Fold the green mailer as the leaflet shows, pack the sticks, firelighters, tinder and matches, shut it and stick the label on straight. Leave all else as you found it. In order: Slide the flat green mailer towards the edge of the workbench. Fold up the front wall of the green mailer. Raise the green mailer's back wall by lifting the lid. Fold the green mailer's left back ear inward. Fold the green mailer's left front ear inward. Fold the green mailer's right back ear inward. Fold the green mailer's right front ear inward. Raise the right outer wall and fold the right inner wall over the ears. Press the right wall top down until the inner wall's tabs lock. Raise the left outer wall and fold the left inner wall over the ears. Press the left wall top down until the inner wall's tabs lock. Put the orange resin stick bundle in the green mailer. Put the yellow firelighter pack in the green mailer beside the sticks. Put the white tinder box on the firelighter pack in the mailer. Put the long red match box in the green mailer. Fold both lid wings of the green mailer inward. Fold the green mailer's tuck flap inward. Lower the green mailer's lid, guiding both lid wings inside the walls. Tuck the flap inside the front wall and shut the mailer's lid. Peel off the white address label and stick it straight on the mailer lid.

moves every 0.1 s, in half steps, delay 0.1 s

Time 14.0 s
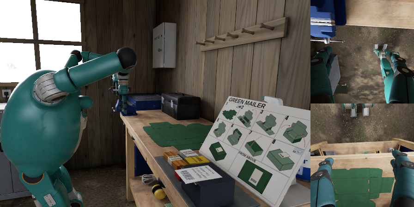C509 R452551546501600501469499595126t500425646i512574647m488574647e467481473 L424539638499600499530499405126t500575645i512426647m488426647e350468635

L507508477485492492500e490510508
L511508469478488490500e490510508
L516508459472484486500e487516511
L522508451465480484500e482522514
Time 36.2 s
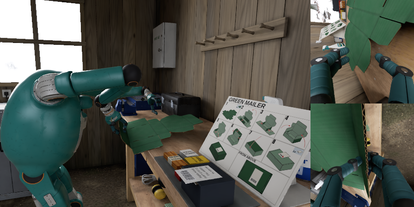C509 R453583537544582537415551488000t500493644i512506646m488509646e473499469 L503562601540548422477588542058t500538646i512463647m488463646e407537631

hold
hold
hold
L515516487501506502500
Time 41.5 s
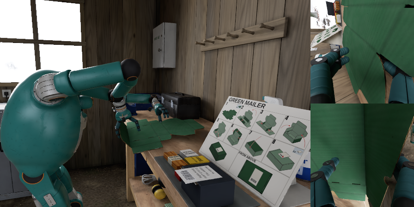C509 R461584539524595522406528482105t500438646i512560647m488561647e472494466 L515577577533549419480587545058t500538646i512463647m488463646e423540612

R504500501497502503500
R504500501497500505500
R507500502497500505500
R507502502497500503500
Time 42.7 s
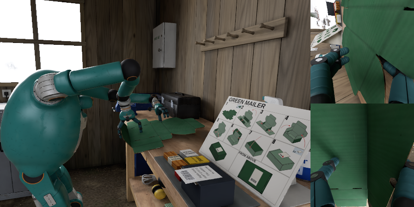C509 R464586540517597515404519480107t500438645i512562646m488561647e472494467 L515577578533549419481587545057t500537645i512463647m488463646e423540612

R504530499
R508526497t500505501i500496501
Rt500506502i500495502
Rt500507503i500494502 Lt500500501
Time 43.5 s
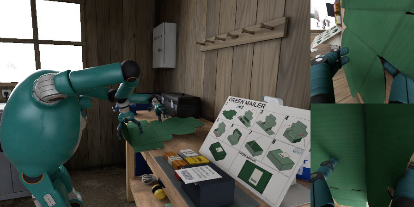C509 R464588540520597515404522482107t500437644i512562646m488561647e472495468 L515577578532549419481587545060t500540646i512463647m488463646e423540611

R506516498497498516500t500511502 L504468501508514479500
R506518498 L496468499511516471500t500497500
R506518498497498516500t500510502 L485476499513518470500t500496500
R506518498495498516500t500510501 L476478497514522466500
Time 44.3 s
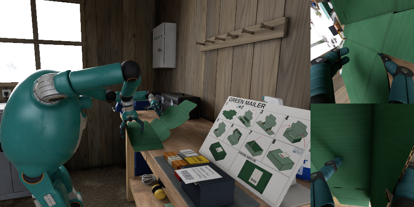C509 R467586541513598515403515481097t500447644i512562646m488561647e472496467 L506568576531548418538572558058t500539646i512463647m488463646e412544623

R506518498497498516500t500500502i500495501m500496501 L454500494520530451500e455516536
Rt500500502 L453508497518530452500
Ri500494501m500495501 L455514498518530454500
Rm500497500 L458520499518530454500
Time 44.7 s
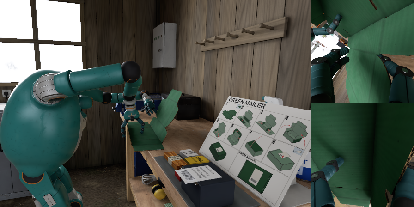C509 R468586541509599514403512481092t500449645i512558647m488558648e472496466 L495568575532549419573542554058t500538645i512463647m488463646e403549630

Rt500500501 L462524500518530452500
Rt500501501i500498500m500498500 L465524501518530452500
Ri500497500m500498500 L465522503517528456500
Rt500502501 L455522498512520473500e459514518
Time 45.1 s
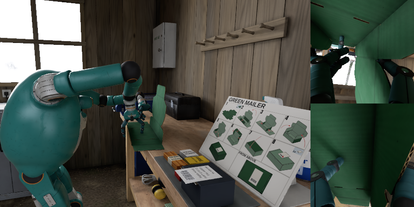C509 R468586541509599514403512481089t500450645i512556647m488555648e472496466 L487572575532549419592504539059t500539645i512463647m488463646e395554632

Rt500502501i500497500m500498500 L445524493505510490500
Rt500503501i500497500m500498500 L447528492501502497500t500495500
Rm500498500 L458530493
Rt500504501i500497500m500498500 L475524495
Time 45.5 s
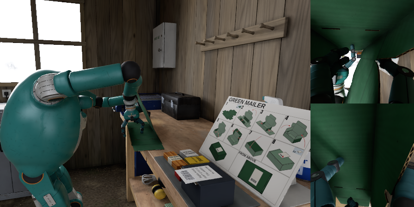C509 R468586541509599514403512481086t500450645i512553647m488553647e472496466 L477575573532549419594492533060t500541646i512463647m488463646e387556635

Rm500497500 Lt500491499
Rt500504501i500497500 L496514499t500489499
Rt500505501 Lt500488499
Ri500497500m500498500 Lt500487499
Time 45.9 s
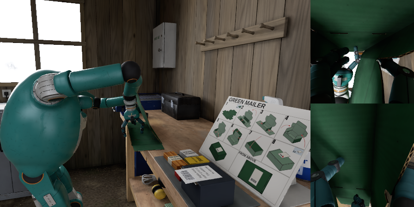C509 R468586541509599514403512481083t500451645i512551647m488551647e472496466 L475577573533549419594491533063t500543646i512463647m488463646e384558636

Rt500506501 Lt500492499i500501500m500501500
L516506505t500498500i500509500m500509500
R499520498t500506501i500497500m500498500 L542496513t500500499i500512500m500512500
L557496521496494514500t500501500i500511500m500512500
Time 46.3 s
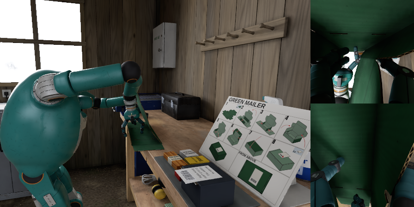C509 R468586541509599514403512481081t500451645i512549647m488549647e472496466 L477576574532549419594491532058t500542646i512467647m488467647e388557635

L559500525490486527500t500490499i500503499m500502499
Rt500507500i500498500m500498499 L549504526489482531500t500477496i500508497m500508497
L536508526490484528500t500466491i500516494m500515494
Rt500507500i500497500m500498499 L522510529496492518500t500471490i500517494m500517494
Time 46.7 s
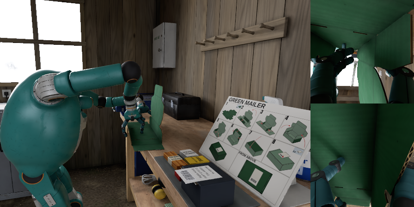C509 R468586541509599514403511481078t500452645i512547647m488547647e472496466 L488576579531549419591510541036t500530644i512477645m488476645e397554631

Rt500508501i500497500m500497500 L509512533503504503500t500473489i500521493m500521493
Rt500509501i500496500m500497500 L500516538508514491500t500485495i500513497m500513497
Ri500496500m500497500 L498518545511518488500t500518509i500485506m500485506e513484500
Rt500509500 L499520549511516488500t500524510i500479507m500482506e513482502
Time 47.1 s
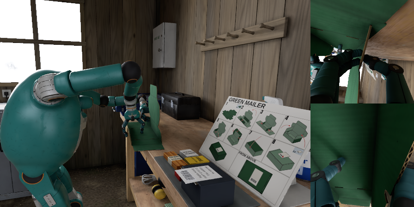C509 R468586541509599514403511480075t500453645i512545646m488545647e472496466 L490578584527551418592511538000t500508637i512494640m488490641e400552630

Rt500510500i500497500m500498500 L499516540509514489500t500525509i500480506m500481506
Rm500498500 L499512528508512491500t500509502i500492502m500493502
Rt500510500i500497500m500498500 L497508522508510493500t500498499i500499500m500501500
Rt500509500i500499500m500499500 L494502513509506495500t500493498i500502499
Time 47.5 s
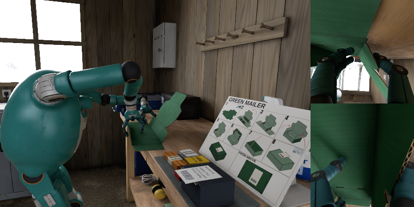C509 R469586541509599514403511480071t500454645i512543646m488542646e472496466 L489581593523554419596501528041t500532648i512474647m488473648e402549630

Rt500507501m500501500 L486498502509500497500t500493498
Ri500501500 L479494494510498499500
Rt500506501m500502500 L473488490513496500500t500496499
Ri500502500 L472486478516494499500
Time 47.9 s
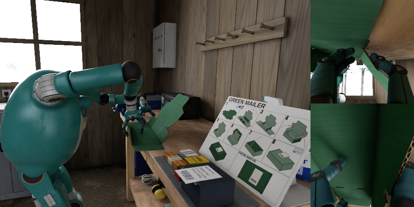C509 R469586541509599514403511480071t500454645i512542646m488542646e472496466 L486581594523559423597496526033t500526646i512476646m488476647e398549633

Rt500506500 L471484463520494498500t500497499
Rm500501500 L481482454523494499500
L494482449525492498500
Rt500506501m500501500 L509482444525494498500
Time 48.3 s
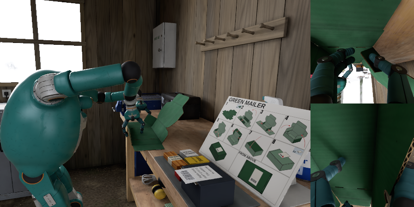C509 R468586541509599514403511480073t500453645i512544646m488543646e472496466 L480577587527570434595491530031t500524645i512476646m488476647e392546638

L524486444525496500500e547468484
L535496446521498501500t500500501
Rt500506501 L543506450515500501500t500501501
L545520458t500502501
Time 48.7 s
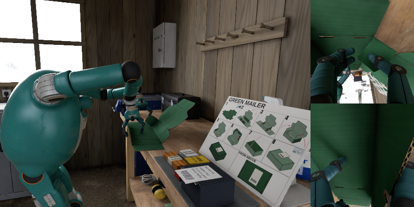C509 R468586541509599514403511480074t500453645i512544646m488544646e472496466 L485575574529582450594485530029t500522645i512476646m488476647e404540633

L548530467503500501500
L535528480t500503500
L516514492
L490484501505500503500
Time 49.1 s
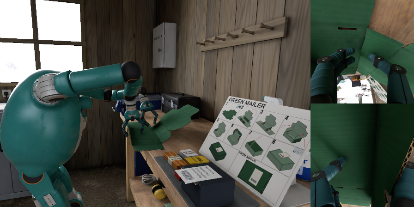C509 R468586541509599514403511480074t500453645i512544646m488544646e472496466 L493580568528583452594485530031t500524645i512476646m488476647e410542627

L463448504515502506500t500502501
L453432503520504508500
L456438502518504509500
L458454507512502511500t500499500
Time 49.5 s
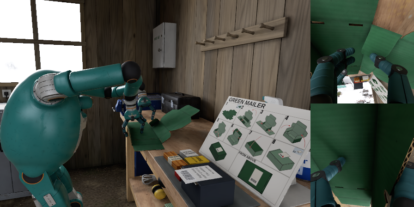C509 R468586541509599514403511480074t500453645i512544646m488544646e472496466 L485569568524589461595486527033t500526646i512476646m488476647e410533630

L454468519508504512500
L446482533504506513500
L437492544501506516500
L426500550501506516500
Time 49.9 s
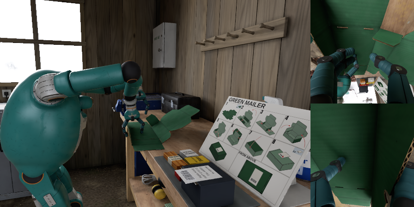C509 R468586541509599514403511480074t500453645i512544646m488544646e472496466 L476562572516592466597492523032t500525646i512476646m488476647e408529634

L416504553501506515500
L435506538e444490535
L472504518
hold
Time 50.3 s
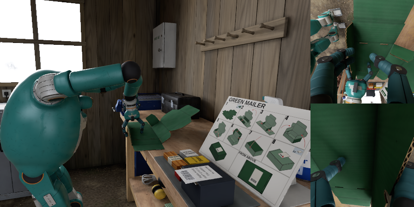C509 R468586541509599514403511480074t500453645i512544646m488544646e472496466 L459563582507594466598500520032t500525646i512476646m488476647e395527642

hold
L504502501501500502500
hold
L497502503
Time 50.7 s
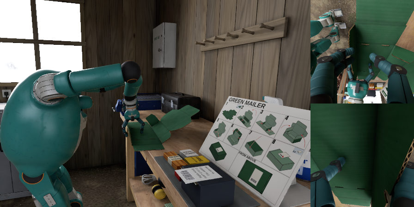C509 R468586541509599514403511480074t500453645i512544646m488544646e472496466 L458563583506594466598501520032t500525646i512476646m488476647e395527642

L471506516
L451512529
L452522528
L469530521
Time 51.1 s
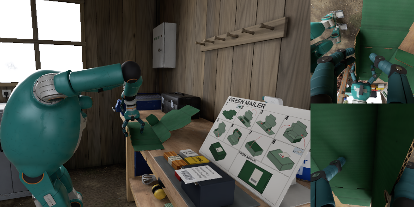C509 R468586541509599514403512480074t500453645i512544646m488544646e472496466 L451564587506594466598501520032t500525646i512476646m488476647e385526647

L489540512
L506548504
L511550501
L513548500
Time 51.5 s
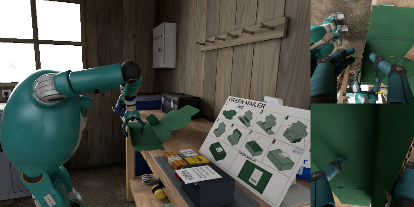C509 R468586541509599514403511480074t500453645i512544646m488544646e472496466 L449574589506594466598501520032t500525646i512476646m488476647e383531647

L518540503
L520528504
L527514506
L536502507
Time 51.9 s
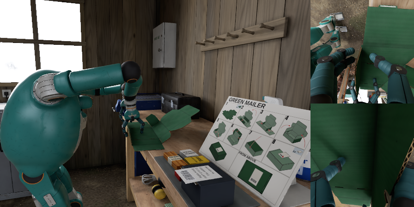C509 R468586541509599514403512480074t500453645i512544646m488544646e472496466 L452581589506594466598501520032t500525646i512476646m488476647e385534645

L546498506
L556500503
L561502494
L560502484m500502499
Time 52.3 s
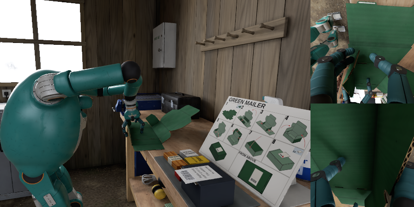C509 R468586541509599514403511480074t500453645i512544646m488544646e472496466 L461581590506594466598501520033t500525646i512476646m488475647e391535642

L551496469
L538490456m500503499
L524486446
L511486437e533494479
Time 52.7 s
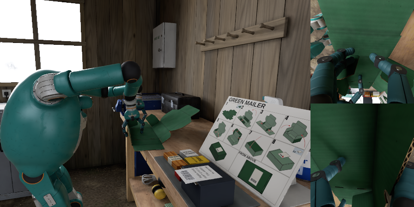C509 R468586541509599514403511480074t500453645i512544646m488544646e472496466 L472579582506594466598501520032t500525646i512476646m488476646e404536634

L497490434
L484496434
L475500437
L469506445m500499500
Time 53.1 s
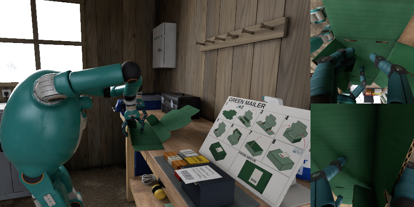C509 R468586541509599514403512480074t500453645i512544646m488544646e472496466 L471577568506594466598501520031t500525646i512476646m488478646e409536631

L479506469
L498498494
L515474512496500501500m500497501
L527450525496500499500i500498501
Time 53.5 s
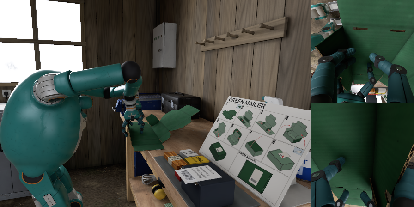C509 R468586541509599514403512480075t500452645i512545646m488544646e472496466 L467578562506594466598501520030t500525646i512478646m488479646e409537630

L525438538489500497500
L518442549480502496500
L517464564472506497500
L520486573467510496500i500501500
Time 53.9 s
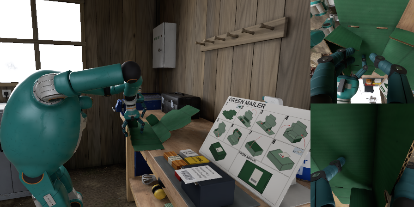C509 R468586541509599514403512480074t500453645i512544646m488544646e472496466 L472564571507589455598501518032t500525646i512475647m488476647e405533634

L523502577465512495500
L523512575463514495500
L521528563465512497500
L517538545470510497500
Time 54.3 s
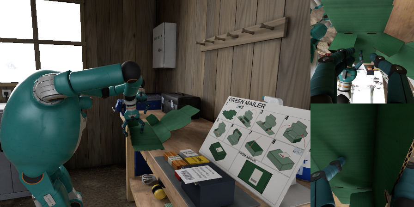C509 R468586541509599514403512480074t500453645i512544646m488544646e472496466 L476564587505573432600502509032t500525646i512476647m488476647e402539635

L510534524480506498500
L507524508489502499500
L505520503494502500500
L505518503496502499500
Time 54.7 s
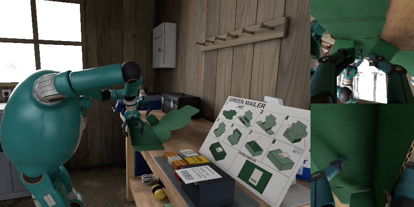C509 R468586541509599514403512480074t500453645i512544646m488544646e472496466 L478570591503562422600501505032t500525646i512476647m488476647e403543633

L505518503496502499500
L508514499495504497500e510526478
L511508496496504495500e522554451
L505516503496500499500e526574431
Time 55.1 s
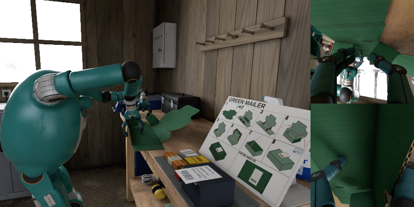C509 R468586541509599514403511480074t500453645i512544646m488544646e472496466 L479573591502559420600499502032t500525646i512476647m488476647e406549627

L498524507493498504500e517558442
L497518503496498506500e506526473
L501504502
hold
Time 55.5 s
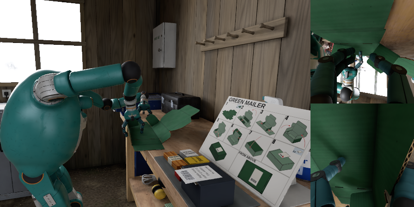C509 R468586541509599514403512480074t500453645i512544646m488544646e472496466 L479576592502556417600501503032t500525646i512476647m488476647e408557619

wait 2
Lt500501500i500499500
Lt500514502i500486502m500486502
Lt500542500i500461500m500462500
Lt500564488i500439491m500439491
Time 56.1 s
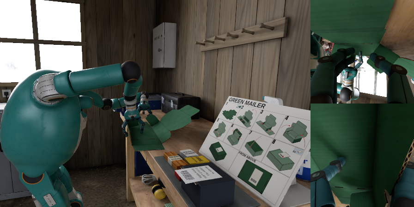C509 R468586541509599514403512480074t500453645i512544646m488544646e472496466 L479576592502557418600501503046t500532647i512470648m488469648e408557619

Lt500560479i500441484m500443485
Lt500540479i500456480m500459483
Li500476485m500476485
Lm500487491
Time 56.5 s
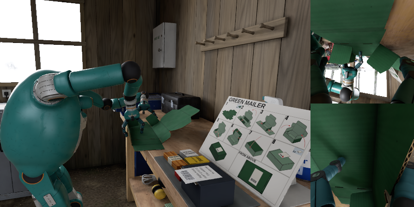C509 R468586541509599514403512480074t500453645i512544646m488544646e472496466 L479576592502557418600501503126t500594633i512405634m488407635e408557619

Lt500507494
Lt500502497
R497522497 L503504497503500501500
R494526496497500511500t500503500i500501500m500502500 L508516487507498508500e506496498
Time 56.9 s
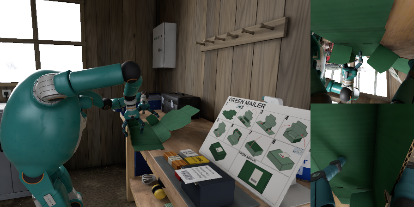C509 R468586541509599514403512480074t500453645i512544646m488544646e472496466 L479576592502557418600501503126t500602626i512400630m488398629e408557619

R494528496496500514500t500499500i500503500m500504500 L515528476511496513500e510490499
R492528496495500516500t500498501i500504500m500504500 L518532473511494515500e514488498
R494526496496500518500t500498501i500504500m500503500 L518528471511496513500e515488493
R496526495t500500502i500503500m500502500 L515520468507502508500e517492488
